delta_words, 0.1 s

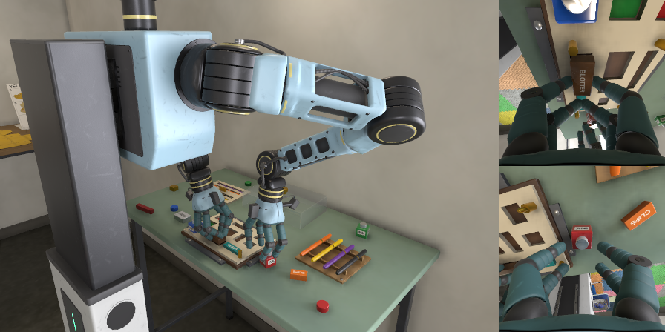R 31 503 762, -13 99 -8, 54 0 -84, 43, tips 19 -30 131, 19 29 131, -19 29 131, -19 -29 131. L -85 514 848, 29 95 -14, 70 -11 70, 22, tips 18 19 130, 19 -18 130, -19 -5 126, -19 5 126. Base. Camera 557, 0 35 94, 100 0 0

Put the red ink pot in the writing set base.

R down 16 tipaway 0 open 1t500501500i500500500m500500500r500500500 L down 2 near 2 tipaway 0 close 15t500480492i500530484m500516491r500484491 B500500500
